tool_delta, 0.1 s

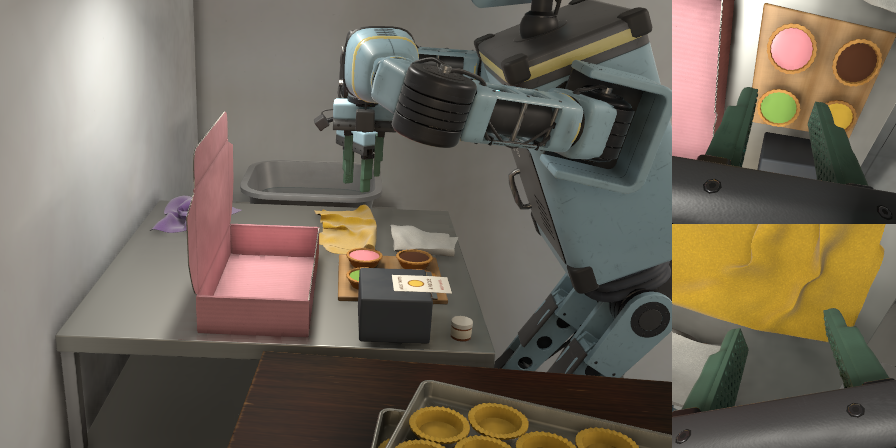R 58 481 1558, -1 100 0, -51 -1 86, 58. L 60 381 1319, 0 100 0, 100 0 -4, 39. Base. Camera 580, 1 35 94, 100 -3 0

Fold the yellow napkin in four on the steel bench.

R491508493499500484500 L509502507500500500500
